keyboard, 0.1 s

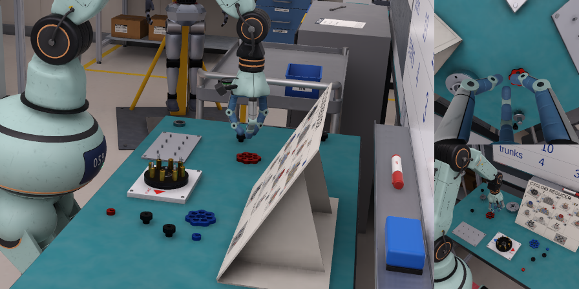R 99 560 1633, 1 100 -1, -13 1 99, 16, tips 0 -16 146, 14 8 147, -14 8 147. Base. Camera 656, 2 34 94, 100 -5 0

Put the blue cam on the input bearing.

> x1
